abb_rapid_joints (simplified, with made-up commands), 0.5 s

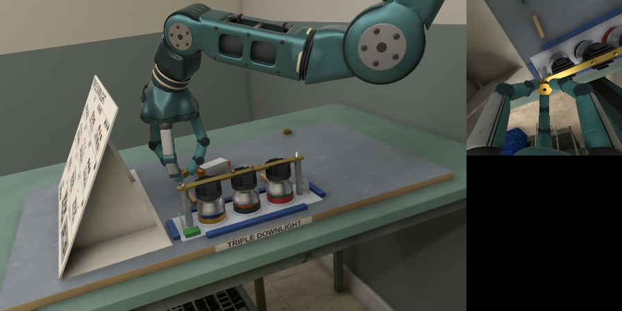R joints -57 18 87 -8 -66 -167, 351 386 952, 0 1 -100, -72 -70 0, 18, tips 0 -17 152, 16 9 152, -15 9 152. Torso joints 827. Base. Camera -315 391 1219, 92 -14 -36, -19 -97 -11
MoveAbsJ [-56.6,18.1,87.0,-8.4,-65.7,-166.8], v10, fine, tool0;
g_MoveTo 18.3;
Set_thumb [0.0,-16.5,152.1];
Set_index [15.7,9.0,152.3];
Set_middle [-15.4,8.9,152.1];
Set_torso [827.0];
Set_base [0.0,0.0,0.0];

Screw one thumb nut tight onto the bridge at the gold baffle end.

MoveAbsJ [-56.6,17.9,84.4,-8.6,-63.1,-166.3], v30, fine, tool0;
g_MoveTo 3.9;
Set_thumb [0.0,-6.0,147.4];
Set_index [3.7,0.0,145.3];
Set_middle [-3.4,-2.1,145.1];
Set_base [0.1,0.0,0.0];
